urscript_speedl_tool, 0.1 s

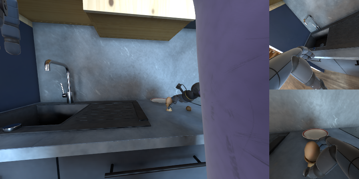R 225 161 570, -62 75 24, 32 -3 95, 60, tips 17 2 105, 26 78 107, 7 78 107. L -159 -55 109, 0 100 -1, 78 -1 -62, 83, tips 17 11 104, 26 -92 107, 7 -92 107. Head -52 6. Camera 194, 0 10 99, 100 0 0

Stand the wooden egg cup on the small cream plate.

speedl(in_tool([-0.008, 0.006, 0.005, 0.22, -0.45, -0.26]), a=5) # right
rq_move(69) # right
set_thumb([0.000, 0.000, 0.000]) # right
set_index([0.000, 0.000, 0.000]) # right
set_middle([0.000, 0.000, 0.000]) # right
speedl(in_tool([0.000, 0.000, 0.000, 0.00, 0.00, 0.00]), a=5) # left
rq_move(0) # left
set_thumb([0.000, 0.000, 0.000]) # left
set_index([0.000, 0.000, 0.000]) # left
set_middle([0.000, 0.000, 0.000]) # left
set_head([0.00, 0.00])
